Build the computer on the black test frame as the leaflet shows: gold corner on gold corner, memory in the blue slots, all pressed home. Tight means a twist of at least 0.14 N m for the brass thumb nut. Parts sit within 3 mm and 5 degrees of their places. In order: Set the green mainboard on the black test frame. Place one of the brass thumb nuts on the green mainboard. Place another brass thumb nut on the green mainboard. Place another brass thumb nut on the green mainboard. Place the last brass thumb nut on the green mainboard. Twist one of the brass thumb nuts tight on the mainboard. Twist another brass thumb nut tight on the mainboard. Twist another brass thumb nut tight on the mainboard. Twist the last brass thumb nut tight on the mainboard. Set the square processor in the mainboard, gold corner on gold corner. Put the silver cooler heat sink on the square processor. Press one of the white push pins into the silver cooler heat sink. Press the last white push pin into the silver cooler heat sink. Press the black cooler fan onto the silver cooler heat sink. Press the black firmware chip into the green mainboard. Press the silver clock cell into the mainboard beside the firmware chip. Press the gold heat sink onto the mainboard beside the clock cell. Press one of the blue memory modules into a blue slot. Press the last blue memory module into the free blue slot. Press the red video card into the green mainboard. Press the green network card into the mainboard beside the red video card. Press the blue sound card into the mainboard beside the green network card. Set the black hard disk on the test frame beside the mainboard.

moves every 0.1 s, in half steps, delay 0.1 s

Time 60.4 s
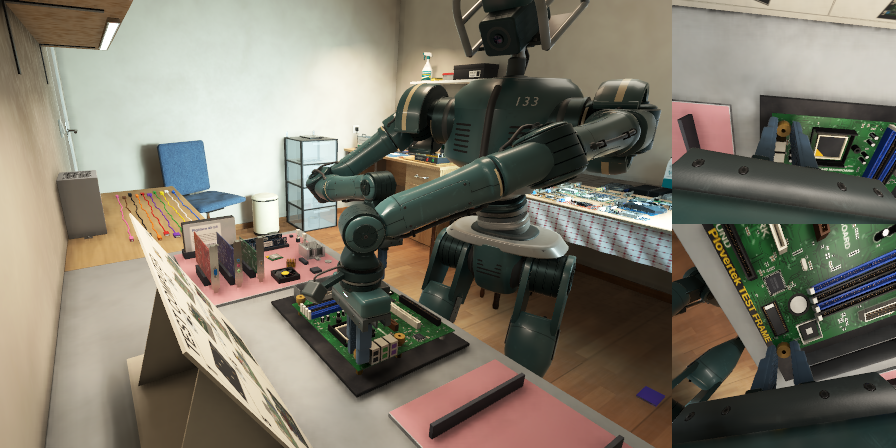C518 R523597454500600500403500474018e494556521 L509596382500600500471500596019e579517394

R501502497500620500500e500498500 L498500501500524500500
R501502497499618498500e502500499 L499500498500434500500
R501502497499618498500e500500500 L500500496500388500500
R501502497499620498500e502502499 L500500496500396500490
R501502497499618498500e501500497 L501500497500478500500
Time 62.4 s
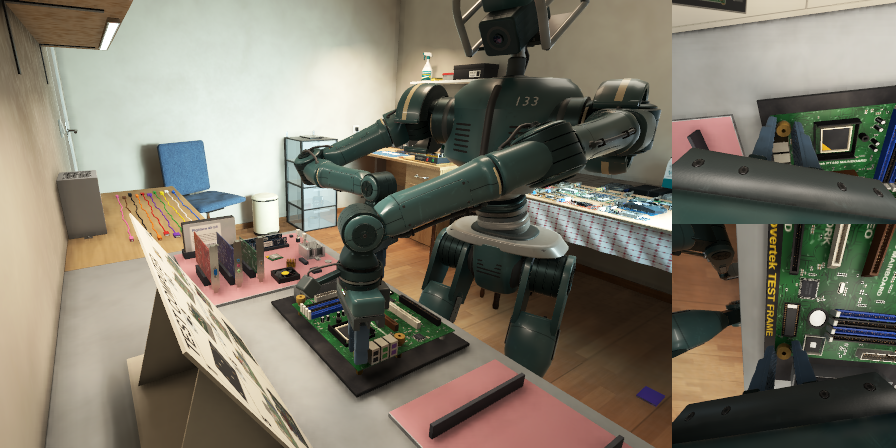C518 R523597453500600500443500418022e486542518 L509596382500600500468500595023e579517394

R500500500498392501500 L499500498500478500500
R500500500498392501500 L499500503500566500500
R500500500500392500500 L499500503500612500500
R500500500500392500500 L499500503500604500504
R500500500500392500500e491476493 L500500500500522500500
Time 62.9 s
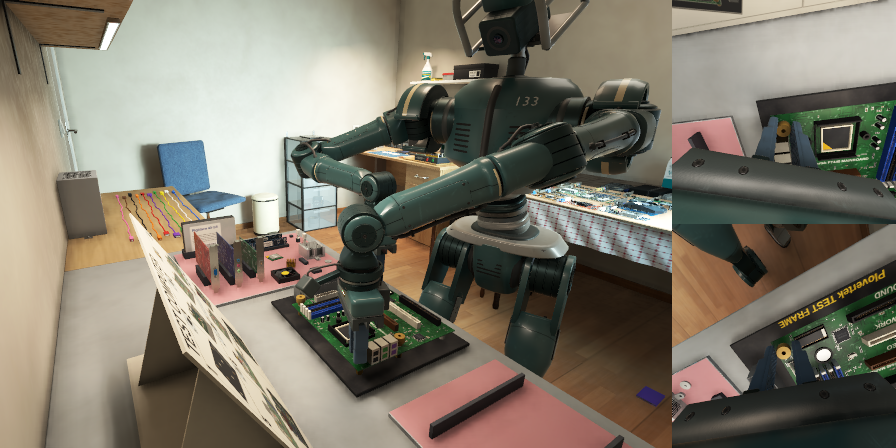C518 R523597453500600500528500404022e484537517 L509596382500600500482500598019e579517394

R500500500500406500490 L501500497500434500500
R498500501500484500500 L501500497500388500500
R500500500500570500500 L501500497500396500490
R500500500500612500500 L500500500500478500500
R499500498500620500500 L498500501500566500500
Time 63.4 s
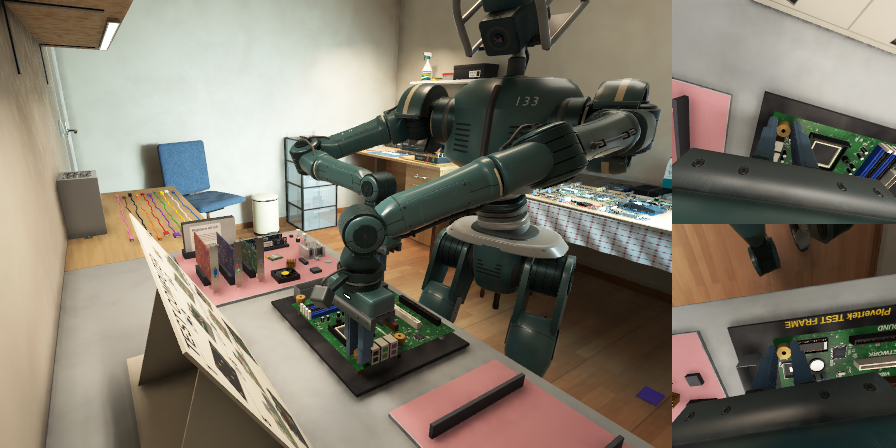C518 R523597453500600500549500413018e483535516 L509596382500600501440500580019e579517394

R499498498500622500500 L499500503500612500500
R499498498500622500500 L499500503500604500504
R499498498500622500500 L500500500500522500500
R499498498500622500500 L499500498500434500500
R499498498500620500500 L501500497500390500500
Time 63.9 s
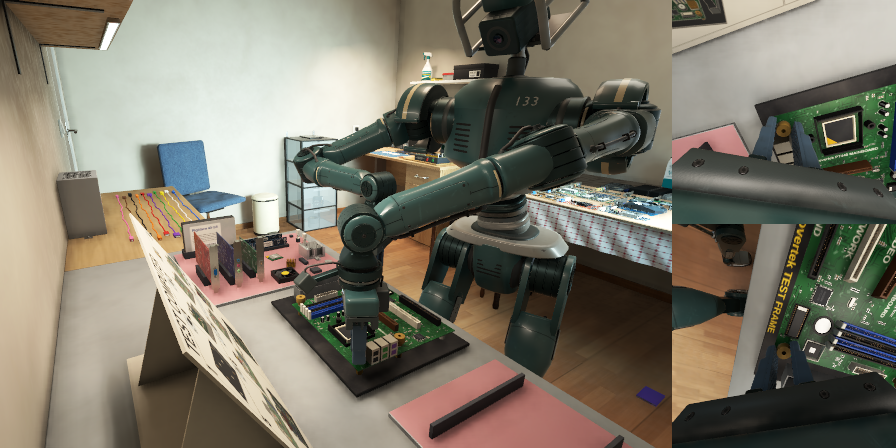C518 R523597453500600500444500417018e485541518 L509596382500600500489500599023e579518394

R499498498500620500500e508516503 L501500497500396500490e498488501
R499498498502622499500 L502500499500476500500
R501498497502622499500 L499500503500566500500
R501498497500622500500 L499500503500612500500
R501498497498620501500 L499500503500604500504
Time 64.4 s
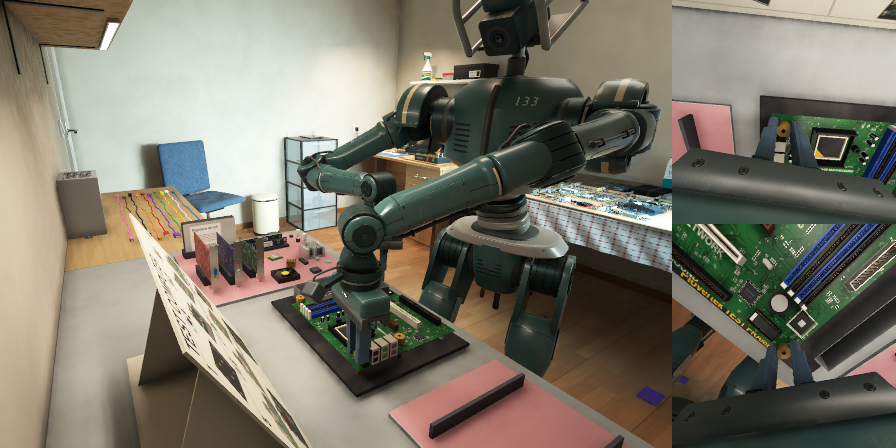C518 R523597453500600501401500514018e488547519 L509596382500600500471500596019e579517394

R501498497500620500500 L500500500500522500500
R501498497500622500500 L501500497500434500500
R500498496500622500500 L501498497500388500500
R500496496500612500500 L501500497500396500490
R500496496500572500500 L500500500500478500500
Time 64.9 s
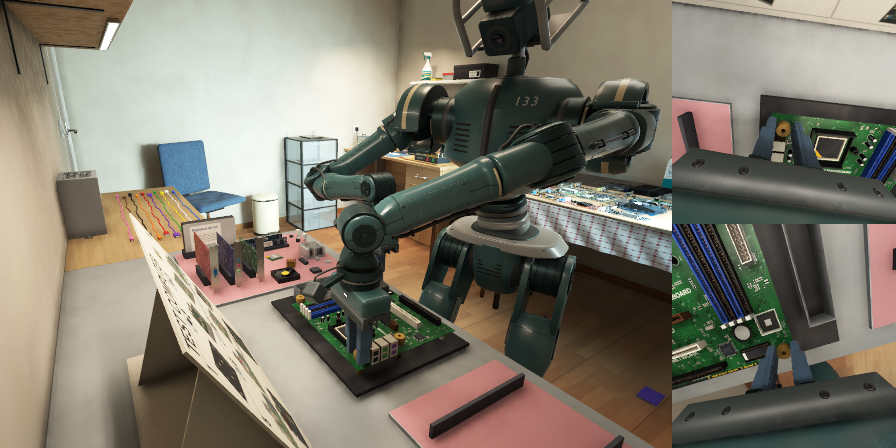C518 R523597453500600501468499595018e493554520 L509596382500600500449500586023e579517394

L500500500500566500500
L499500503501612502500
L499500503501606502504
L500500500500524500500
L502500499500432500500
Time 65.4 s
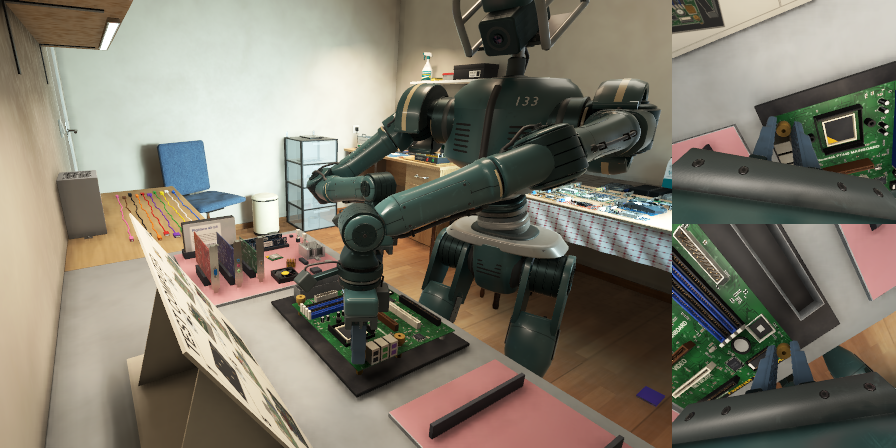C518 R523597453500600501489499599018e494556521 L509596382500600500503500600023e580518394

L502500499500388500500
L501500497500394500490
L499500498500474500500e495496504
L498500501500558500500
L499500503500602500500
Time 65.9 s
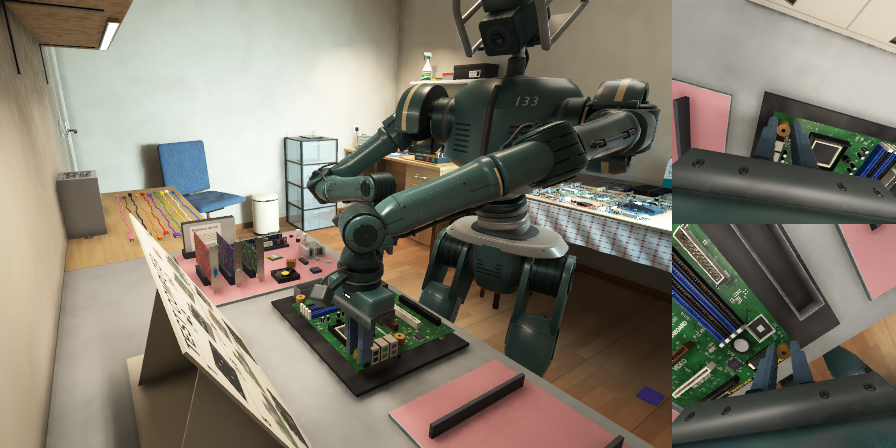C518 R523597453500600501489499599018e494556521 L509596382500600500450500586019e579517394

L499500503502602499500
L499500503502566499500
hold
L500500500501504502500
hold
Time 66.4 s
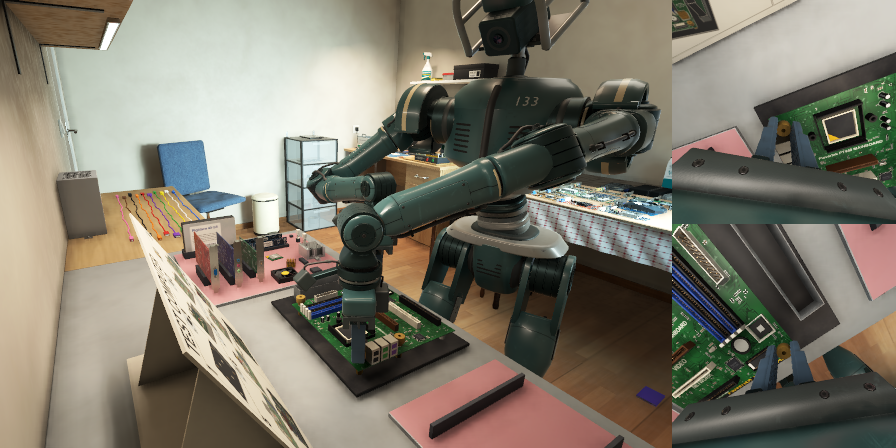C518 R523597453500600501489499599018e494556521 L509596382500600500506500600019e579518394

hold
R500496496498450501510 L499500498500454500510
R501498497498400501504 L499500498500410500504
R500498500498378501500 L501500497500392500500
R501500502499378498500 L501500497500406500486
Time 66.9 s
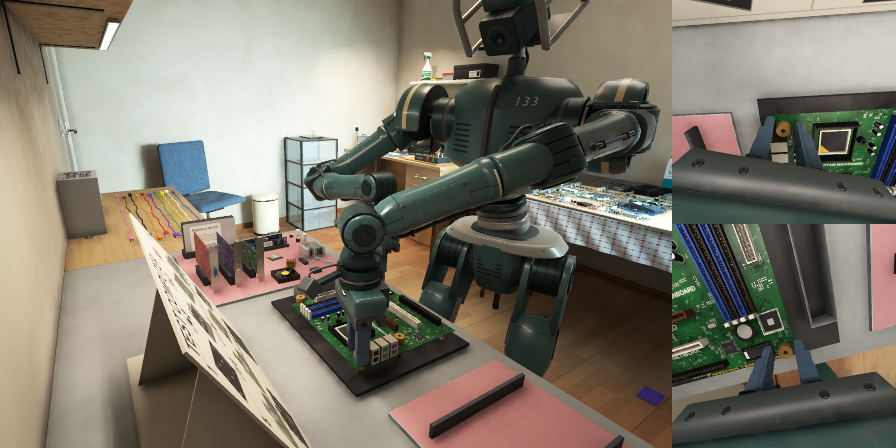C518 R523597453499600500446499584024e493554520 L509596382500600500465500594023e579517394

R500500500500380500500 L502500499500484500500
R500502500500380500500 L499500503500568500500
R500500500500378500500 L499500503500612500500
R501500502500378500500 L499500503502604499504
R501500502500380500500 L500500500500524500500
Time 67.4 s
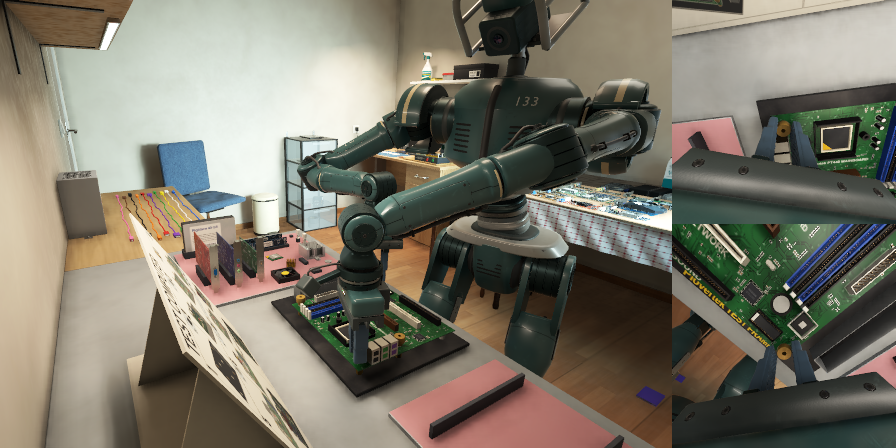C518 R523597453500600500400500500022e488547519 L509596382500600500481500598019e580518394

R500500500499380498500 L500500500500434500500e499490503
R500500500499378498500 L500500496500388500500
R498500501498378501500 L501500497500396500490
R498500501498380501500 L502500499500476500500
R500500500500380500500 L499500503500566500500
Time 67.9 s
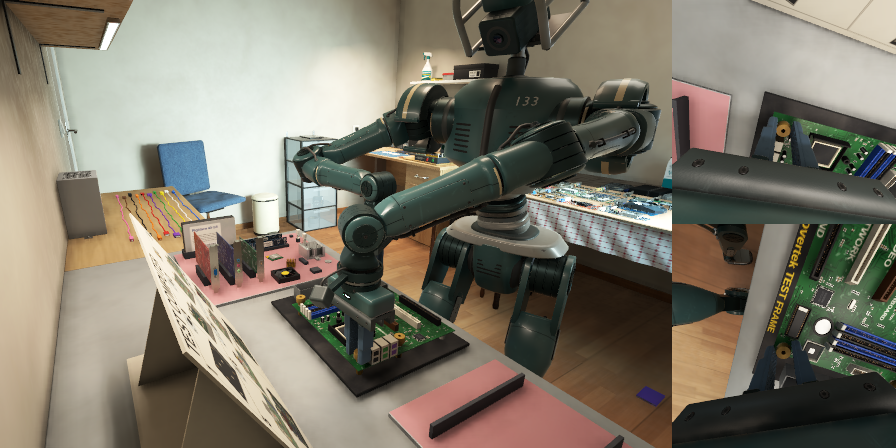C518 R523597453500600500466499406022e485541518 L509596382500600500440500580020e579517394

R501500502500380500500 L499500503500612500500
R502500499499378498500 L499500503500604500504
R500500500500378500500 L500500500500522500500
R500500500500396500490 L501500497500434500500
R500498500500478500500 L500498496500388500500
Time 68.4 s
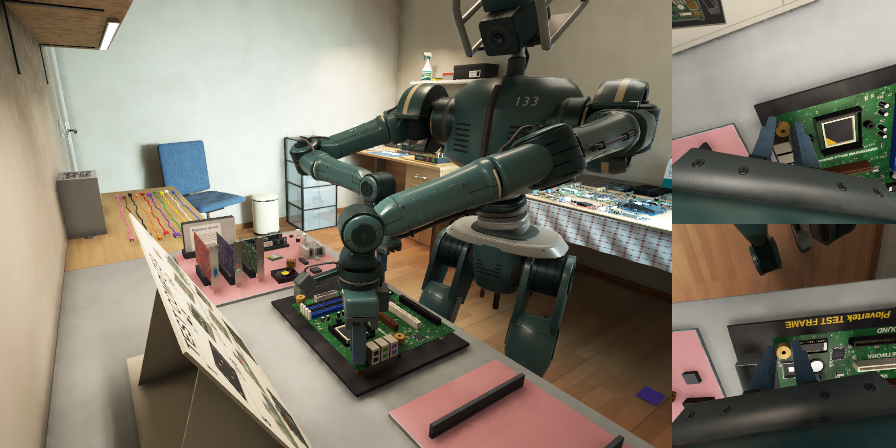C518 R523597453500600500569500427022e483535516 L509596382500600500489500599023e579518394

R500500500500566500500 L501498497500396500490
R500500500500612500500e504512505 L500500500500478500500
R500500500500622500500 L501500502500566500500
R500498500502622499500 L499500503500612500500
R500498500502622499500 L499500503500606500504
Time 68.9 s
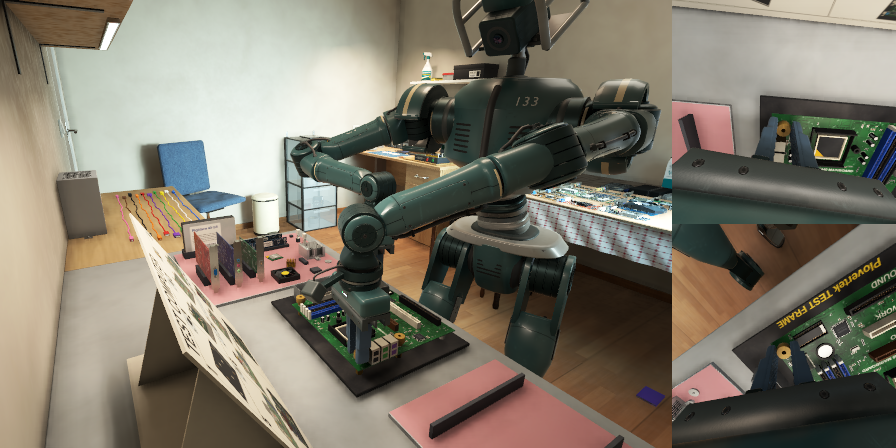C518 R523597453500600500507500400018e484537517 L509596382500600500471500596019e579518394

R499498498500620500500 L500500500500524500500
R499498498500620500500 L501500497500432500500e499490503
R501498497500622500500 L501502497500388500500
R501498497500622500500 L499500498500396500490
R501498497502622499500 L500500500500478500500
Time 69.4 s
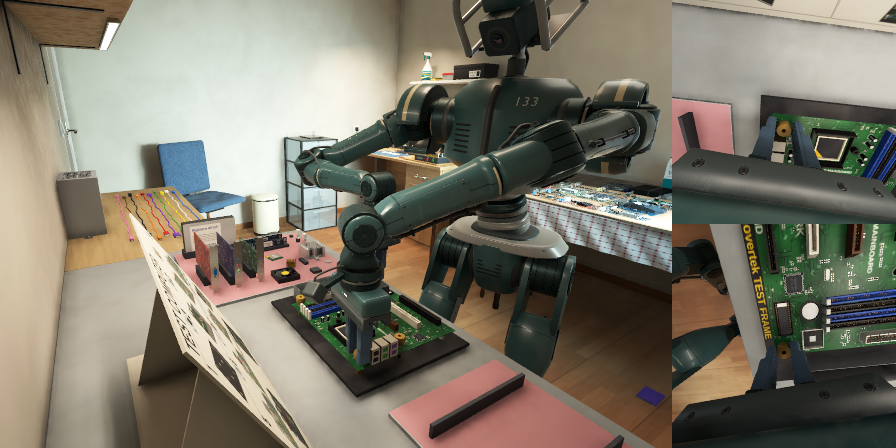C518 R523597453500600500414500450018e486543519 L509596382500600500450500586022e579517394

R501498497502620499500 L499500503500566500500
R501498497500620500500 L499500503500612500500
R501498497500620500500 L499500503501604502504
R501498497500622500500 L500500500500522500500
R500498496500622500500 L501500497500434500500
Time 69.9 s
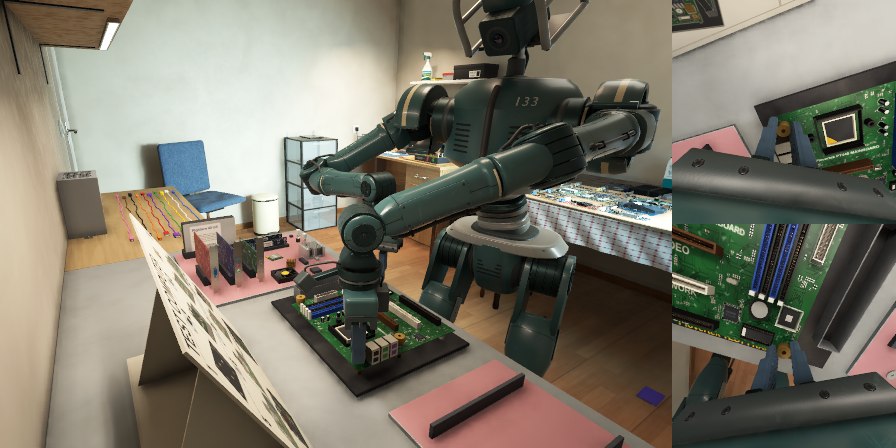C518 R523597453500600500416500555018e490550520 L509596382500600500502500600023e579518394

R500498496500622500500 L502500499500388500500
R500498496500604500510 L501500497500396500490
R500498496500522500504 L501500497500478500500
R501498497498434501500 L500500500500566500500
R500500500498388501500 L499500503500612500500
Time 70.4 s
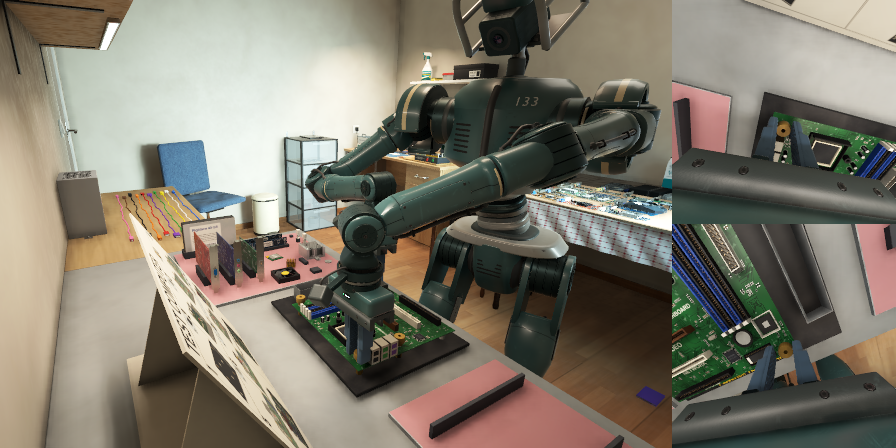C518 R523597453500600500473500596024e493555520 L509596382500600500445500583019e579517394

R500500500498378501500 L499500503500604500504
R500500500500378500500 L500500500500522500500
R501500502500378500500 L501500497500434500500
R498500501500378500500 L501500497500388500500
R500500500500380500500 L501500497500396500490e499490503
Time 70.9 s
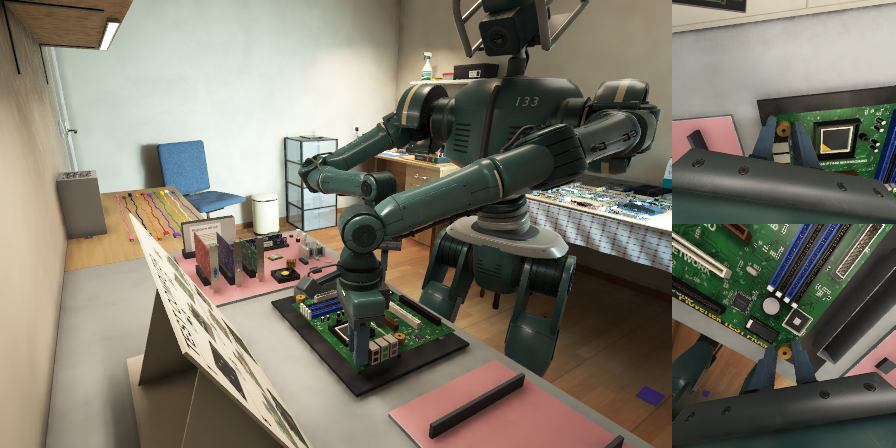C518 R523597453500600500401500511022e489548519 L509596382500600500468500595023e580518394

R500500500500380500500 L500500500500478500500
R501500502500380500500 L498498501500566500500
R501500502500378500500 L499498503500612500500
R500500500497378499500 L499498503500606500504
R498500501499380498500 L500498500500522500500
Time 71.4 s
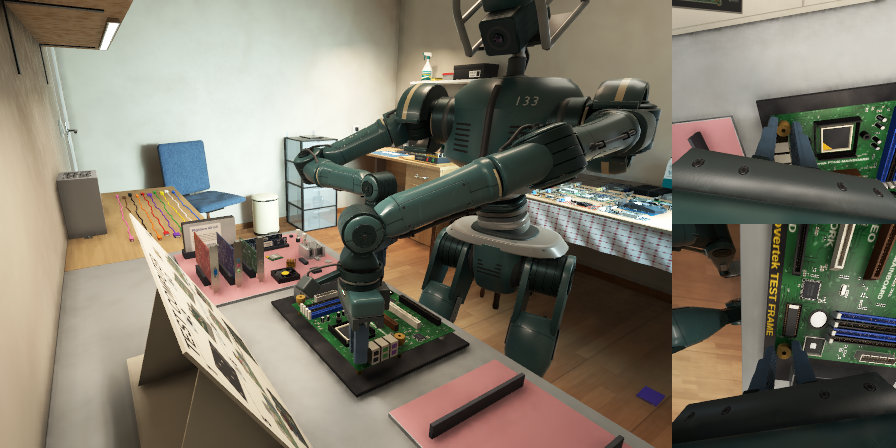C518 R523597453500600500446500416022e486542518 L509596382500600500492500600019e579517394

R500500500500380500500 L499500498500432500500
R500500500500378500500 L501500497500388500500
R500500500499378498500 L501500497500396500490
R500500500500380500500 L500500500500478500500
R500500500498396501490 L499500503500566500500
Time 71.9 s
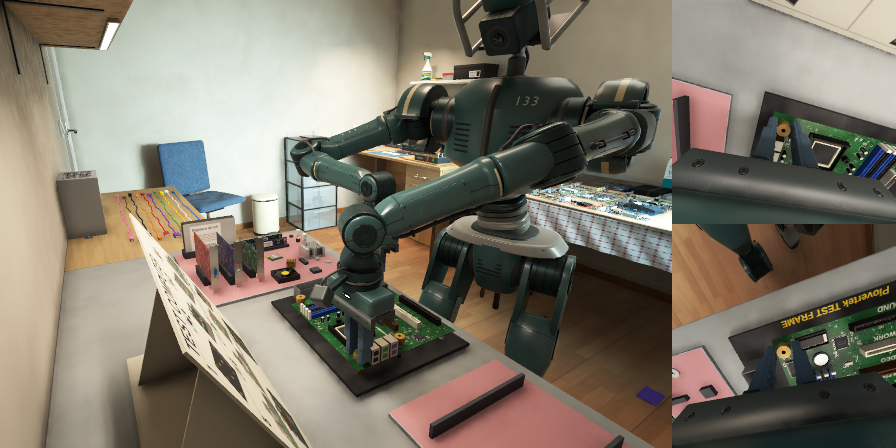C518 R523597453500600500552500414022e483536516 L509596382500600501440500580019e579517394

R500500500500478500500 L499500503500612500500
R500500500500566500500e501504502 L499500503500604500504
R500500500500612500500 L500500500500522500500
R500500500500620500500 L501500497500434500500
R500500500500620500500 L501500497500388500500e499488503
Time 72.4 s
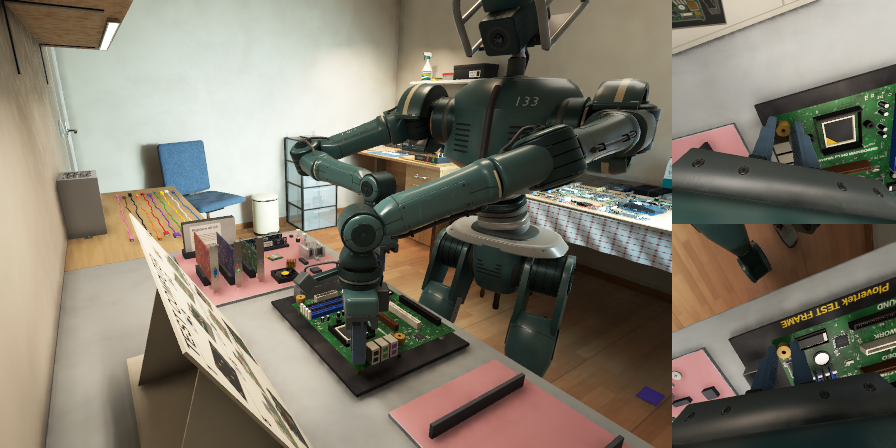C518 R523597453500600500529500404018e483536516 L509596382500600500489500599023e579518394

R500500500502622499500 L501500497500396500490
R501498497502622499500 L500500500500478500500
R501498497500622500500 L499500503500566500500
R501498497500620500500 L499500503500612500500
R501498497500620500500 L499500503500604500510
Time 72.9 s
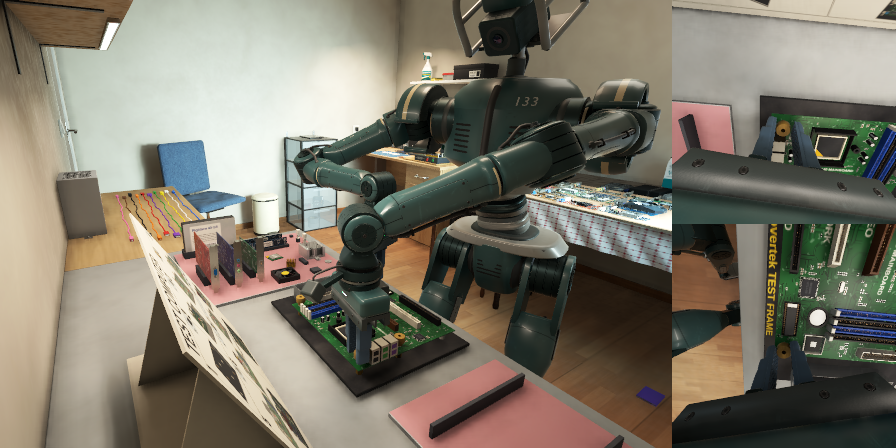C518 R523597453500600500427500432018e486542518 L509596382500600500471500596023e579517395

R501498497500622500500 L502502499500522500500
R501498497500622500500 L502500499500432500500
R501498497500622500500 L501500497500388500500
R501498497500620500500 L501500497500396500480
R500498496500620500500 L501500497500474500500
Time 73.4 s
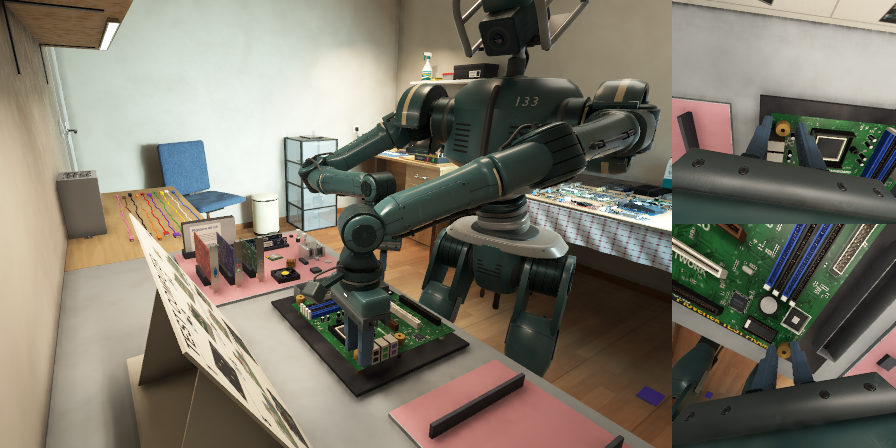C518 R523597453500600500406500535018e489548519 L509596382500600500449500586032e579517394

R500498496500622500500 L500500500500558500500
R500498496500622500500 L499500503500602500500
R500498496500612500500e515520500 L499500503500602500500
R500498496500572500500 L501500502501566502500
hold
